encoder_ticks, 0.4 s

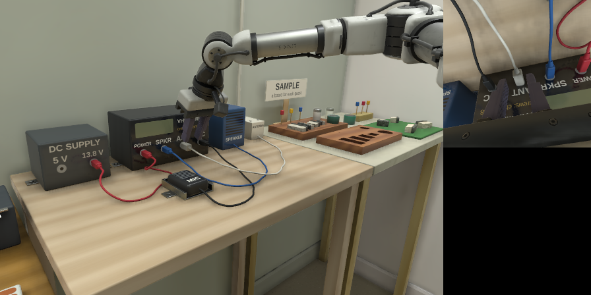R joints 60 103 -95 103 -98 65 -130, 831 -83 77, 42 -2 -91, 5 100 0, 29. Torso joints 615. Camera 237 387 277, 69 -66 -29, -69 -72 3
2735,3215,966,3221,934,2787,567,29,615

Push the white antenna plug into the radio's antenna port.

2852,3283,1059,3384,1002,2829,616,76,615
